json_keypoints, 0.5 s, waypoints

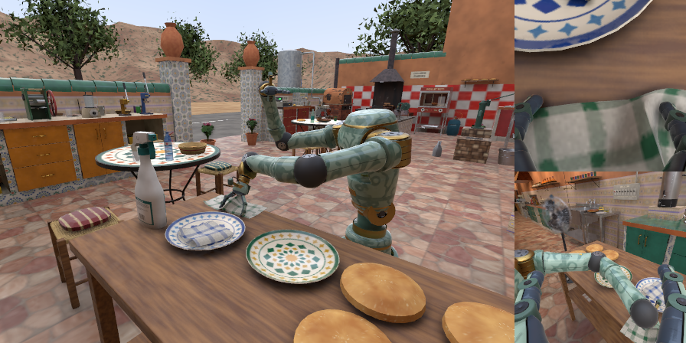R 367 -92 1172, -8 99 -7, 100 8 2, 83, tips 0 -50 96, 0 49 97. L 528 106 808, 40 39 -83, 69 -73 -1, 83, tips 0 50 93, 0 -48 94. Camera 509 889 1167, -8 -96 -28, -100 8 0
{"right": {"points": [376.6, -211.7, 1180.4, 315.6, -96.6, 1171.1, 418.5, -88.3, 1172.7], "thumb": [0.0, -49.5, 96.4], "index": [0.0, 49.0, 96.9]}, "left": {"points": [480.0, 58.8, 907.1, 563.4, 68.6, 807.0, 492.4, 143.5, 808.5], "thumb": [0.0, 49.7, 93.1], "index": [0.0, -47.6, 94.1]}}

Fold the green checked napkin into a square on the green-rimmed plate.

{"right": {"points": [376.5, -212.1, 1180.4, 315.6, -97.0, 1170.9, 418.4, -88.7, 1172.5]}, "left": {"points": [484.8, 55.8, 906.8, 558.2, 77.4, 806.9, 505.1, 131.5, 808.3], "thumb": [0.0, 36.0, 96.7], "index": [0.0, -40.5, 96.7]}}
